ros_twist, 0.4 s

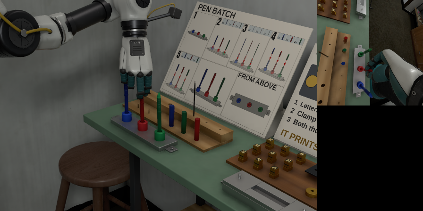R 469 -410 121, 23 21 -95, -70 -64 -31, 2, tips 13 39 124, 23 52 125, 6 58 126, -10 42 60, -22 40 54. Base. Camera -444 -1088 579, 75 52 -40, 57 -82 0

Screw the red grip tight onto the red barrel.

twist: {linear: {x: 0.000, y: 0.000, z: 0.000}, angular: {x: 0.00, y: 0.00, z: 0.00}}
gripper: {position: 0.009}
thumb: {thumb_x: -0.004, thumb_y: -0.023, thumb_z: 0.003}
index: {index_x: 0.002, index_y: 0.016, index_z: 0.002}
middle: {middle_x: 0.000, middle_y: 0.024, middle_z: 0.006}
ring: {ring_x: 0.000, ring_y: 0.000, ring_z: -0.003}
little: {little_x: 0.000, little_y: 0.000, little_z: 0.000}
cmd_vel: {linear: {x: 0.000, y: 0.000}, angular: {z: 0.000}}
